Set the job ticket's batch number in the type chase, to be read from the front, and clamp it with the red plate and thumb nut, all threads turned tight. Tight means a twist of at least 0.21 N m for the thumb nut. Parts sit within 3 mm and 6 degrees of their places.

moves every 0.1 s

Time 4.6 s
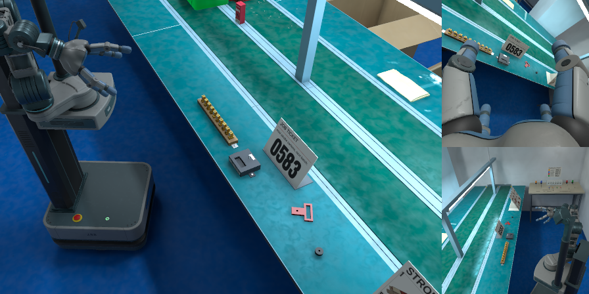C547 R421678493585553509509503400161t500407658i593500658m500593658r407500658e329653535

hold
hold
Re505501501
hold
Re507501502
hold
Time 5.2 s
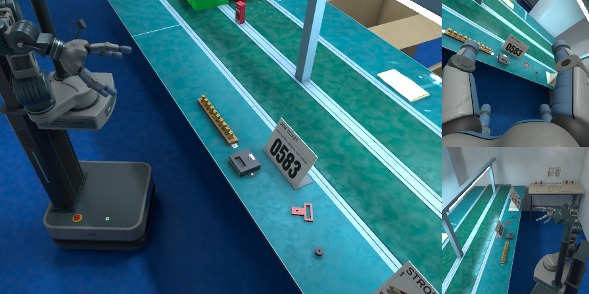C547 R421678493585552509509503400161t500407658i593500658m500593658r407500658e331653535

hold
hold
hold
B501500496
B505500488
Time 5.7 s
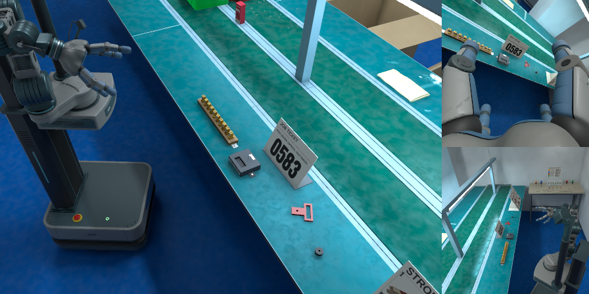C547 R421678493585552509509503400161t500407658i593500658m500593658r407500658e331653535

B509500476
B513500465
B517499455
R500500499 B520499446
B523499439
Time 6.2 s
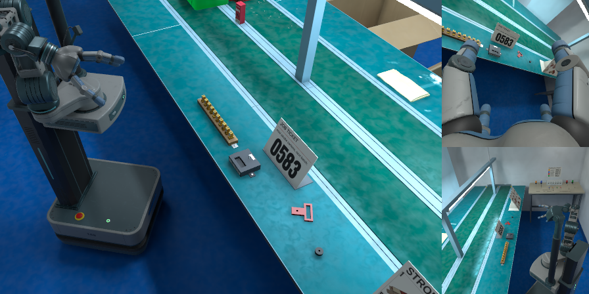C547 R418678480585553495492503400161t500407658i593500658m500593658r407500658e336653536

B525498433
R500500500 B527498427
B529498425
B530498424
B529498423
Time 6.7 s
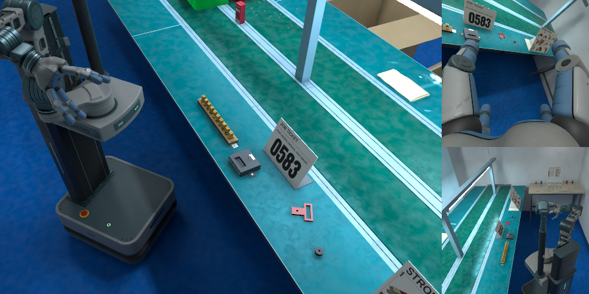C547 R407678459580553471465503406161t500407658i593500658m500593658r407500658e344653536

B528498424
R499500500 B528498427
B526498432
B524498439
B521499447
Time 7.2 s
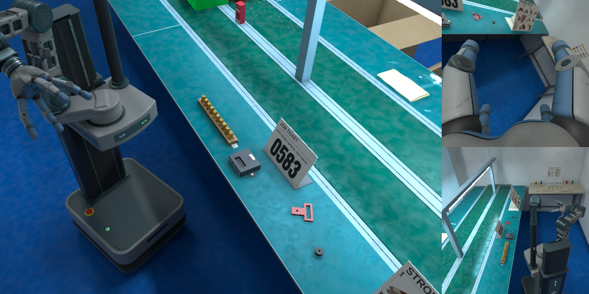C547 R393678444570552451441503419161t500407658i593500658m500593658r407500658e352653534

B517499456
R501500500 B513499465
B510499474
B506499486
R501500500
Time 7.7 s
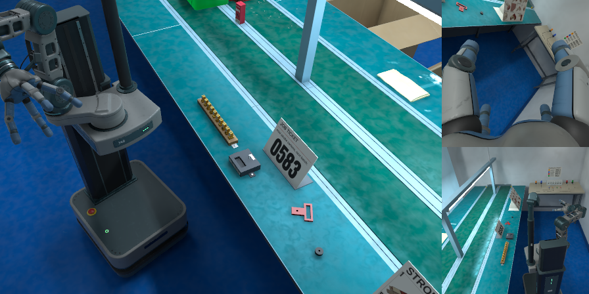C547 R387678438565553445434503425161t500407658i593500658m500593658r407500658e356653533

hold
hold
hold
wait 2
Ri501500499r499500499 B500500500
Ri508500496r492500496
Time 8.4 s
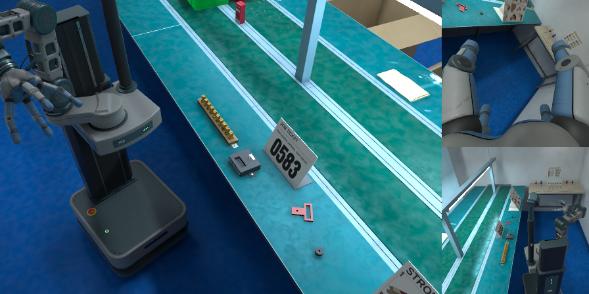C547 R387678438565553445434503425161t500407658i593500657m500593658r407500657e356653533

Ri518500491r482500491
Ri526500484r474500484
Ri520500487r480500487
Ri514500490r486500490
Ri508500493r492500493
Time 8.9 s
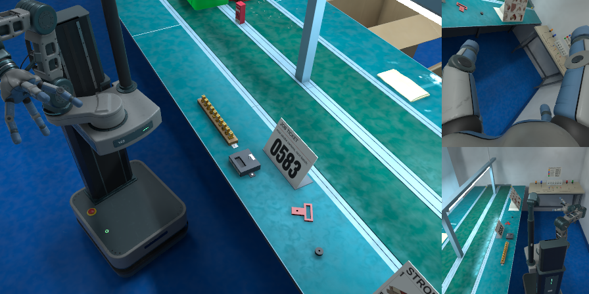C547 R387678438565553445434503425161t500407658i619500642m500593658r381500642e356653533

hold
hold
R514505499501495502500t500509500m500491500
R530510498502489503500t500512500m500488500
R542515497503485504500t500511500m500489500
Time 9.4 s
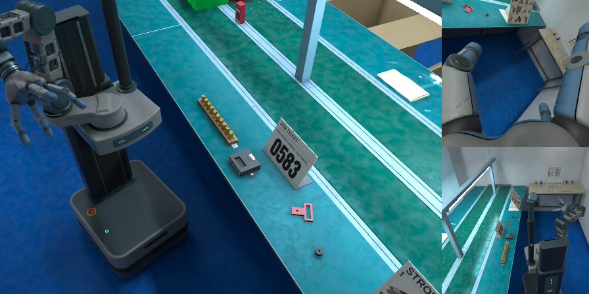C547 R393680438567555451440502420153t500414658i624500638m500586658r376500638e355653530

R546517499504483505500t500511499m500490499
R548517503503482506500t500511500m500489500
R548517505503482506500t500511500m500489500e498499473
R548518509503482506500t500512500m500489500
R547519511502482506500t500511500m500489500
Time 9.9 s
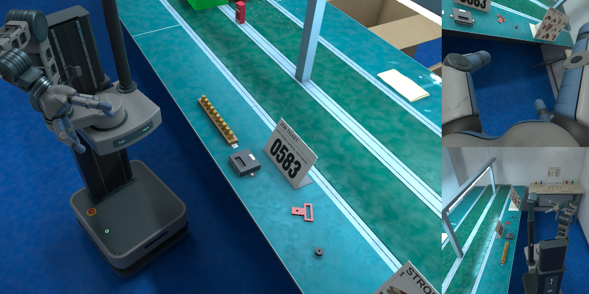C547 R418690441573565477468503405121t500431658i624500638m500571658r376500638e355652516

R546519512501482507500t500511500m500489500
R545518515501482507500t500512500m500489500
R543518518500482506500t500512500m500489500
R542519520500482506500t500512500m500489500
R541519522500482507500t500512500m500488500
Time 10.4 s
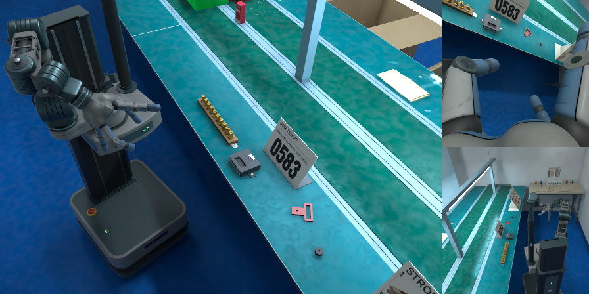C547 R442700450568573502501502400087t500449658i624500638m500555658r376500638e362652501

R540519523499482507500t500512500m500488500
R538520526499482506500t500513500m500487500
R536520527499482506500t500513500m500487500
R535519529498482506500t500513500m500487500
R534520530497482506500t500506500m500487500
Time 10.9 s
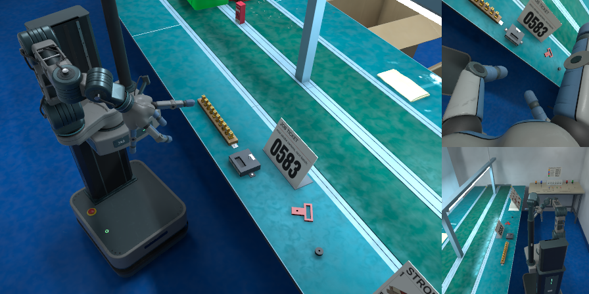C547 R461711465554581522535502406049t500469658i624500638m500537658r376500638e374653490

R532520532497482506500t500506500m500488500
R530520533497482506500t500508497i499500501m500489496r501500501
R529520534496482505500t500503500i500500499m500495500r500500499
R527520536496482505500t500508497i499500501m500487495r501500501
R525520537495482505500t500498501i501500499m500502501r499500499
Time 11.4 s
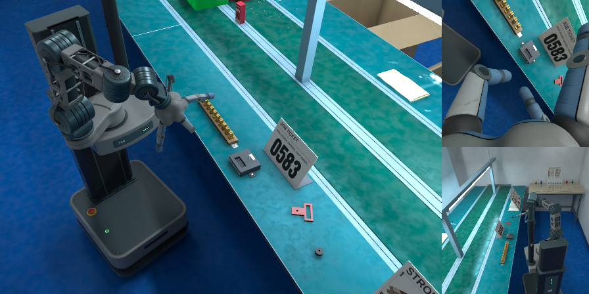C547 R477722483536588532564502423027t500477657i623500639m500523656r377500639e391654484

R524521537495482504500m500502501
R523521538495482504500e533507500
R521521539495482504500e533510502
R519521540494482503500e533509507
R517521541494483502500e532506510
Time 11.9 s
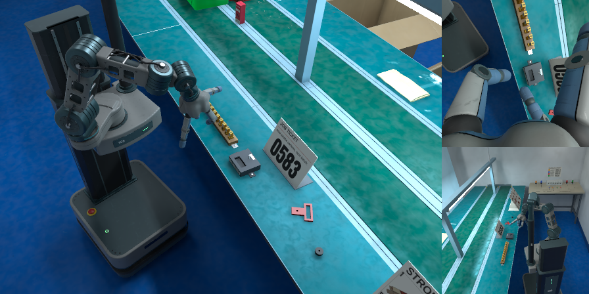C547 R488734504517593532586502449030t500475657i624500638m500525657r376500638e410658485

R516521542494483502500
R514521543494482502500
R512521543494482502500
R511522544494482501500
R509521544493482500500
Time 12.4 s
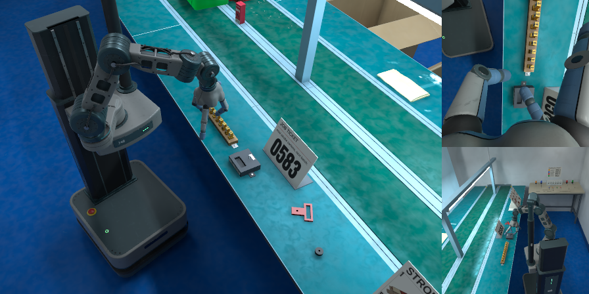C547 R495745526504597525598501480030t500475657i624500638m500525657r376500638e427662494

R507521545493482500500
R505522546493482500500
R503522546493482499500
R501522547494482498500
R499522547494482498500
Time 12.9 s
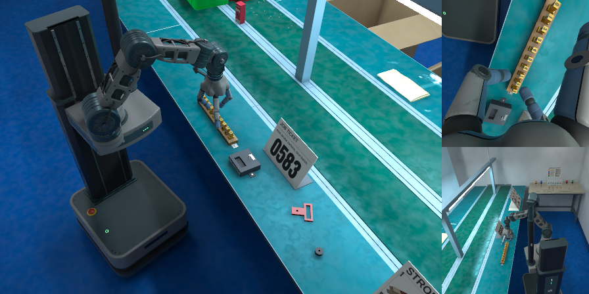C547 R497757551498599512599501514030t500475657i624500638m500525657r376500638e440667509

R498522547493482498500e516516537
R496522546493482498500
R494523541495483497500
R495525534496486497500
R496527522497492498500
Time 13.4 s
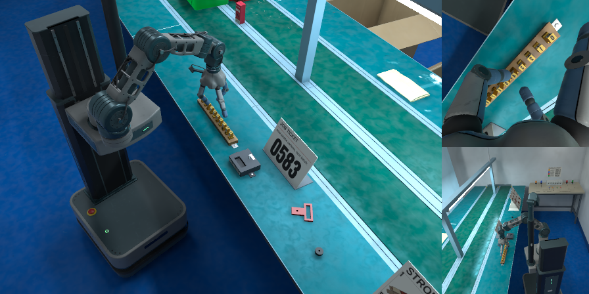C547 R495770573499600501590501543030t500475657i624500638m500525657r376500638e447675528

R497526512
R499516504
R500505501501500499500
hold
hold
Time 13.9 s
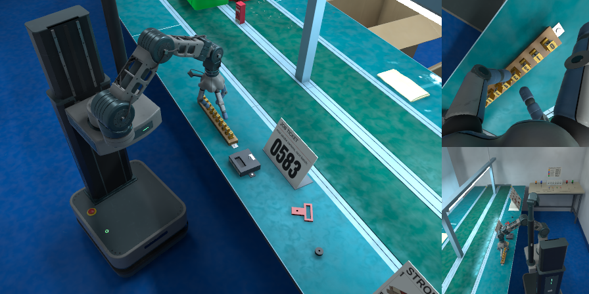C547 R494777576500600500589500546030t500475657i624500638m500525657r376500638e449678531

R499508501t500504500m500495500
R499515502
R499515501t500504500
R500511500t500505500m500495500
R500506500m500495500
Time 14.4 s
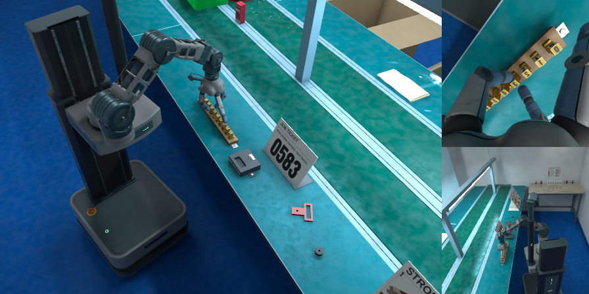C547 R494783576500600500589500546021t500480657i624500638m500520657r376500638e450680533

R500502500t500505500m500495500
Rt500505500m500495500
Rt500505500m500495500
Rt500501500m500499500
R500499500t500503498i499500501m500494497r501500501
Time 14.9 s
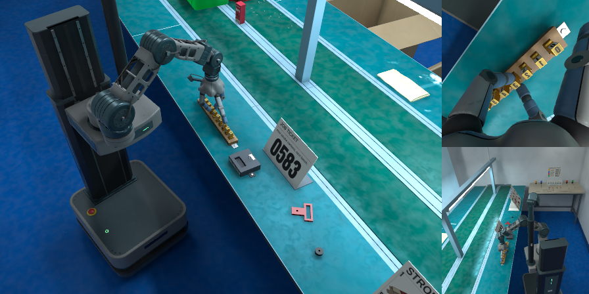C547 R494783576500600500589500546012t500485658i624500638m500515658r376500638e450680533

R500494500t500507495i496500504m500488493r504500504
R500486500t500510494i493500506m500484491r507500506
R500475500i493500506r507500506
R501468497i493500506r507500506
R505471485502500496500i493500505r507500505
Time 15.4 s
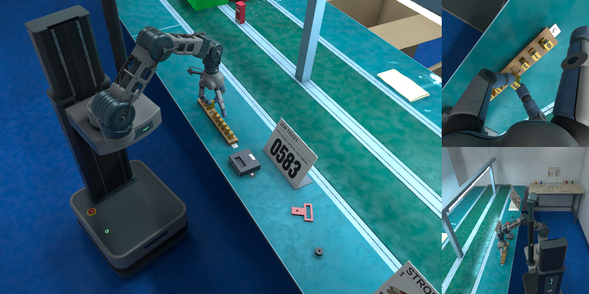C547 R494772576501600501589499546009t500486657i616500645m500514657r384500645e448676531

R510479470504500491500i493500505r507500505e476487473
R514489458506500487500t500509496i493500505r507500505e472486467
R516496453508500484500i493500505r507500505e471485465
R517500451509500483500i493500504r507500504e471487465
R516500450509500483500i497500502r503500502
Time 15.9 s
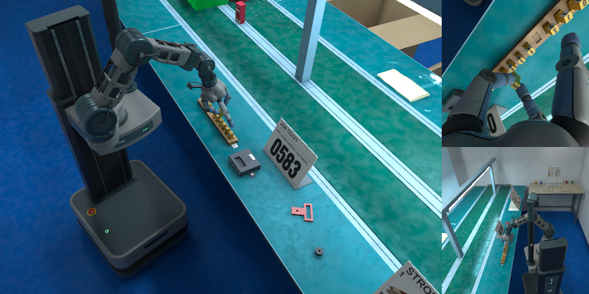C547 R503768553527595514585470544009t500486657i606500652m500514657r394500652e435669514

R516499450507500486500
R518500451505500490500i498500501r502500501
R519500451501500498500i499500500r501500500
R519500451497500506500
R521499453494500512500i498500501r502500501
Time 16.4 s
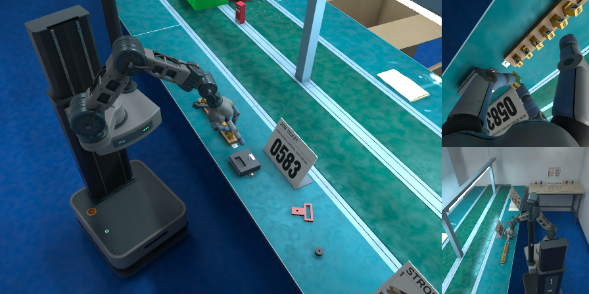C547 R513768527532593516583464543009t500486657i604500653m500514657r396500653e433668501

R521499453492501516500i496500502r504500502
R520500453491501517500
R520501453491500517500
R519505456492500515500i497500501r503500501e539524493
R517511461493500512500e535524495
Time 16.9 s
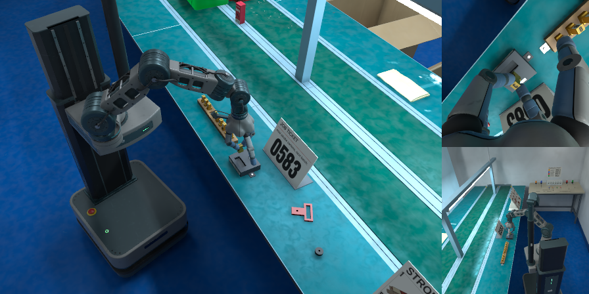C547 R523770502504600503589496546009t500486657i600500655m500514657r400500655e452676495

R511518473i497500501r503500501
R506521487498500502500
R502514495
R501505499
R500500501
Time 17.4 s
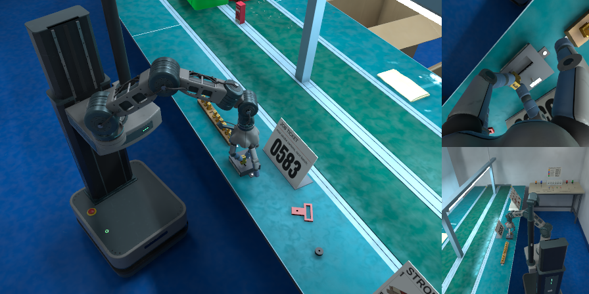C547 R526776496500600500589500546009t500486657i597500656m500514657r403500656e460682494

hold
hold
hold
R499505499500501499500
R499510498500501498500
R499511498
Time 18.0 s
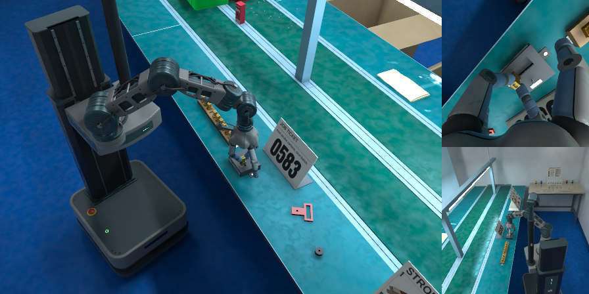C547 R525778496501600500589499545009t500486657i597500656m500514657r403500656e459683494

R500509499
R501507500
R501505499
R501503499
R501502499
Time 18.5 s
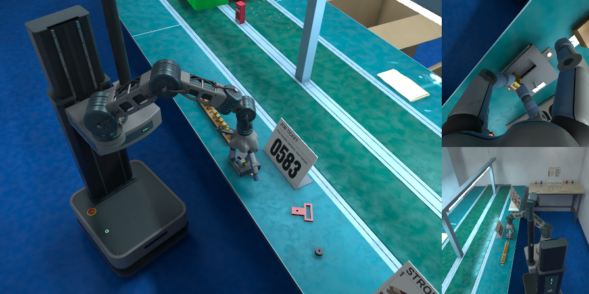C547 R526782495502600500589499545009t500486657i597500656m500514657r403500656e460684493

hold
hold
hold
Rt500504498m500492496
Rt500499500m500499500
Rt500498500m500502500
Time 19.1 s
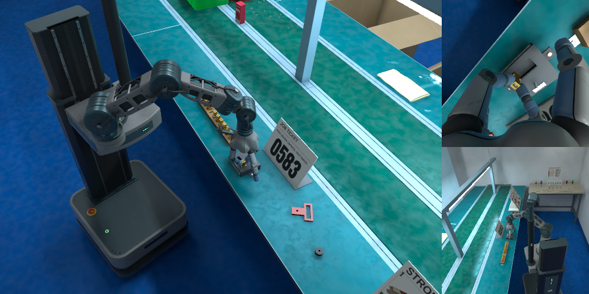C547 R526782495502600500589499545010t500485657i597500656m500514657r403500656e460684493

Rt500496500m500504500
Rt500494500i508500496m500508500r492500496
Rt500493500i517500490r483500490
Rt500496500i518500489r482500489
Ri517500488r483500488
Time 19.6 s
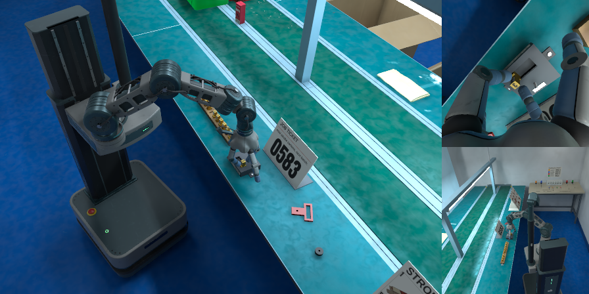C547 R526782495502600500589499545026t500477657i610500648m500522658r390500648e460684493

R499495500502500498500i512500491r488500491
R498485501504500494500i509500493
R495479509506500489500i505500496r495500496
R491480524507500485500
R487487537507500485500i501500499r498500498
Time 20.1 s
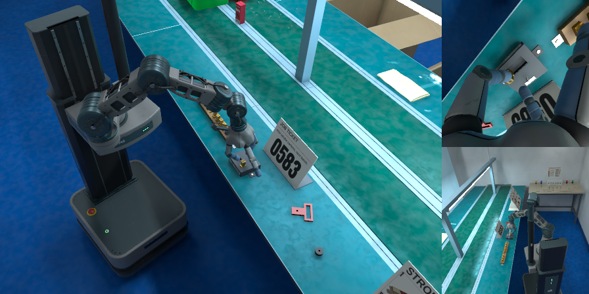C547 R524775500516598507588482545026t500477657i623500639m500523658r377500639e450678492

R485494544506500488500
R485499547504499495500e483493516
R486500548500499503500e497498522
R487499549496500510500e510502528
R487499549493500515500
